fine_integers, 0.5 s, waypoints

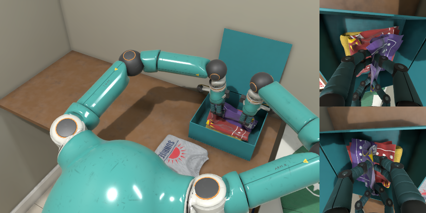R 561 -219 97, 25 10 -96, -97 0 -25, 0, tips 0 -10 145, 12 5 147, -12 8 146. L 561 -114 96, 25 -11 -96, 97 0 25, 0, tips 0 11 145, 12 -5 147, -12 -5 146. Base. Camera -302 -306 897, 65 35 -68, 48 -88 0
56095,-21861,9683,-20556,20242,-1607,0,0,-987,14523,1151,524,14720,-1151,789,14620,56129,-11380,9611,20543,20175,1516,0,0,1053,14507,1152,-547,14672,-1151,-550,14647,0,0,0

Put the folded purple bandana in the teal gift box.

55043,-21770,8147,-20764,20515,-1040,0,0,683,13726,1151,-946,14028,-1151,-464,14131,55091,-11413,8020,20771,20477,932,0,0,-569,13714,1152,831,13989,-1152,700,14055,15,30,2
